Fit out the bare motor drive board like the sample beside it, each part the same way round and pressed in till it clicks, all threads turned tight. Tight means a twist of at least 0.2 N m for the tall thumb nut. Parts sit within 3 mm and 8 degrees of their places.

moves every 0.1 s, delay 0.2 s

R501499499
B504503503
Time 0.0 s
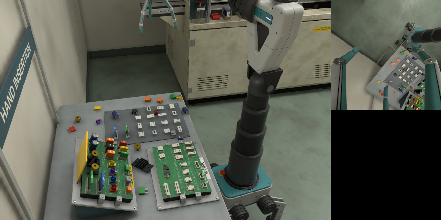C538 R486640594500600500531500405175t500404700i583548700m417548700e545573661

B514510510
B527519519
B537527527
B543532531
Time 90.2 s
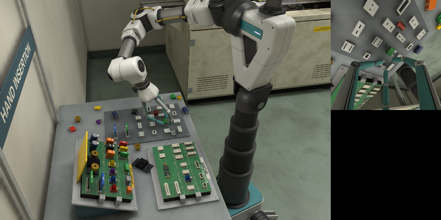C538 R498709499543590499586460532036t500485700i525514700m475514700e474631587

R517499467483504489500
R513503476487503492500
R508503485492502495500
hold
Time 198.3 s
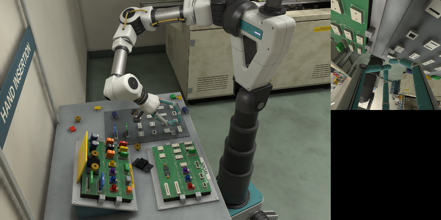C538 R508707495564575516483494598019t500513691i515509699m485509699e465624568

R500501549477473493500
R500501549477473493500
R500501550477472493500
R499501550477472493500
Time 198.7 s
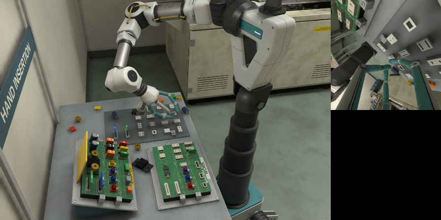C538 R508707511565574516456520587019t500513691i515509699m485509699e470623583

R499501549477473493500
R499501549477473492500
R500501549477473492500
R500501550477473492500
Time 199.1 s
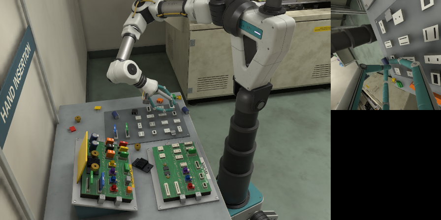C538 R507708527566573517435544562019t500513691i515509699m485509699e477622596

R500501549477473493500
R499501549477474493500
R499501547478475493500
R499501544479477493500
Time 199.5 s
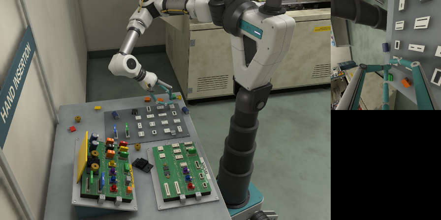C538 R506708544567572518427562528019t500513691i515509699m485509699e485619607

R500501539482479494500
R503506529486484496500
R505511520491489497500
R506510511
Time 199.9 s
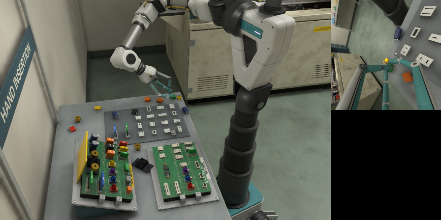C538 R505709558568571519429570493019t500513691i515509699m485509699e492616615

R504506505
hold
hold
hold
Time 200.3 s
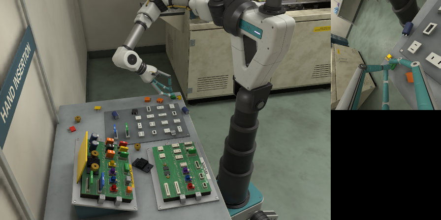C538 R506712564569570519433571481019t500513691i515509699m485509699e494616617

R501499499
hold
hold
R501499498
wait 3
R501499500
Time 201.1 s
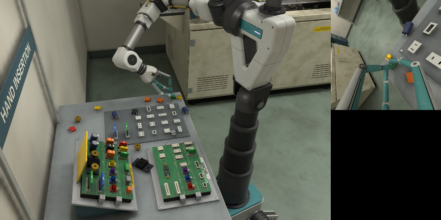C538 R506712563569570520433571481019t500513691i515509699m485509699e494616617

hold
Rt500513491i510506500m490506500
Rt500517488
hold
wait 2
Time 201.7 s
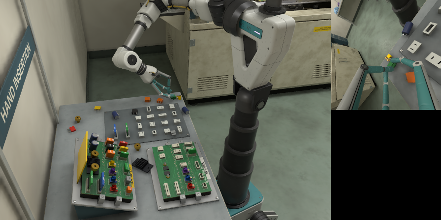C538 R506712563569570520432571481038t500524683i523513699m477513699e494616617

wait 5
R503504500
R505509501499499501500e499499499
R506513502
R506514502
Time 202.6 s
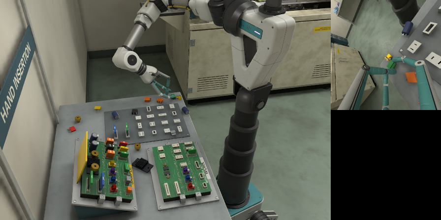C538 R507713564568570520432571481046t500529679i525514699m475515699e494616617

R506512501500499501500
R506510501
hold
hold
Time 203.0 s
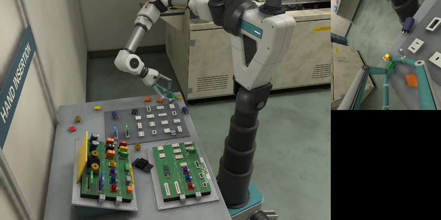C538 R508717564568571520432571480046t500529679i525515699m475515699e493617616

hold
Ri499500501
hold
Ri499501501m501502501
hold
Ri500503500
Ri501503500m500503501
R501499499
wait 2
Ri494496500m507496499
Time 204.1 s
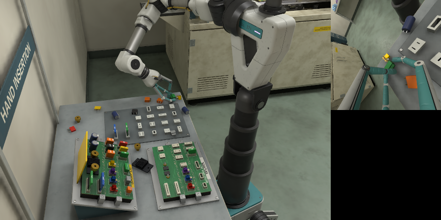C538 R509718564567571520432570479045t500529679i525515700m475514700e493617616

hold
hold
Rm504498500
hold
Rm505498499
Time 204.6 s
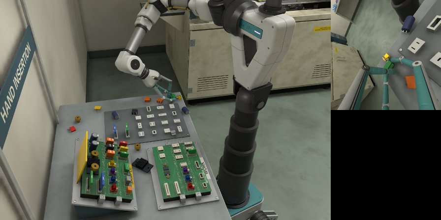C538 R508719564567571520432570479038t500529679i521511700m480511700e493617616

hold
Ri497500500m505498499
Ri496500499m504499500
hold
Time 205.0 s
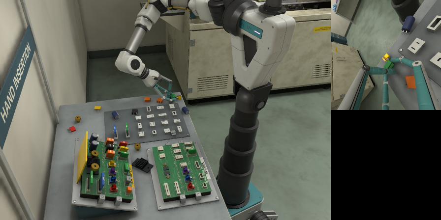C538 R508718564567571520432570479037t500529679i522511700m481510700e493617616

hold
Ri493497498m503501498
Ri490496498
Ri489497498m503502498
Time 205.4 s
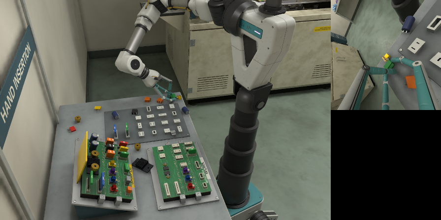C538 R508718564567571520432570479037t500529679i521512700m481510701e493617616

Ri489497497m507501498
Ri490499497m511499498
Rm512499498
hold
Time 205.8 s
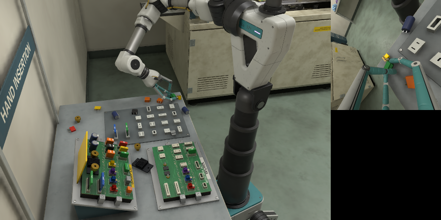C538 R508718564567571520432570479037t500529679i517509699m478513700e493617616

hold
hold
R502495500
R502491500
R501488500
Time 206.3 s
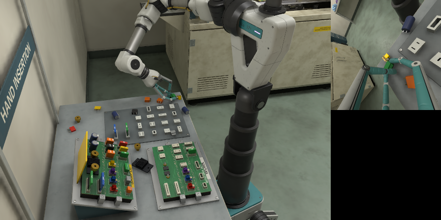C538 R508718564567571520432570479037t500529679i518509699m479513700e493617616

R501487499
R501490499
hold
hold
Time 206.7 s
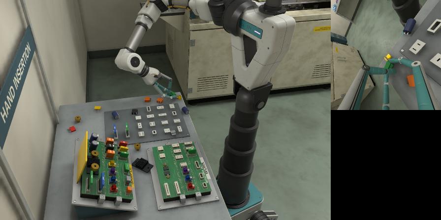C538 R508715564567571520432570479037t500529679i518509699m479514700e494616617

hold
hold
hold
hold
R502499500
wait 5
R501481500
R500465499502502501500
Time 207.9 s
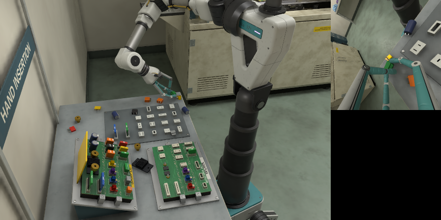C538 R509714564567571520432570479037t500529679i518509699m479514700e494616617

R496463495509508505500
R492473490516515509500
R488486486522520512500
R486493485524522514500
